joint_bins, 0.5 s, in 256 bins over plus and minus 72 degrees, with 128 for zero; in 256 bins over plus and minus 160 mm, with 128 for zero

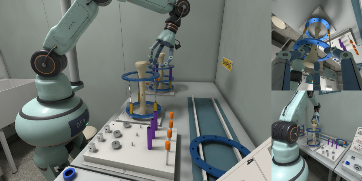R joints -24 34 72 -7 97 97, 444 175 237, -38 -26 -89, 35 -93 13, 49, tips 0 -34 146, 27 16 146, -27 16 146. Torso joints 313. Base. Camera 560 -535 349, -29 90 -33, 96 29 -6

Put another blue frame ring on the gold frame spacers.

126 145 110 127 140 152 97 128 128 128 128 128 128 128 128 128 128 128 128 128
